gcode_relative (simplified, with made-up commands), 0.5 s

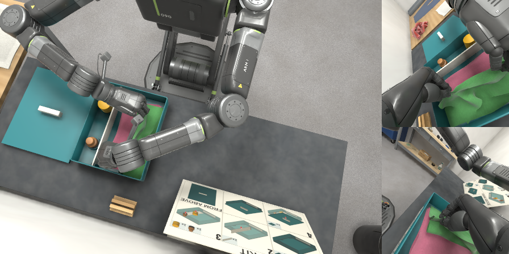R 396 -53 64, 1 21 -98, 1 98 21, 0, tips 14 41 125, 23 52 126, 3 50 126, -13 47 122, -27 49 109. L 568 -68 68, 0 14 -99, 1 99 14, 0, tips 14 -42 126, 23 -52 126, 3 -51 127, -12 -47 122, -27 -49 109. Base. Camera 649 187 982, -25 -6 -97, -26 96 0

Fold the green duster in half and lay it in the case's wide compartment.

T1 G91 G1 X-0.1 Y-2.2 Z-3.6
T2 G91 G1 X-0.3 Y-2.9 Z-3.2 A0.0 B0.0 C0.0 S0.3
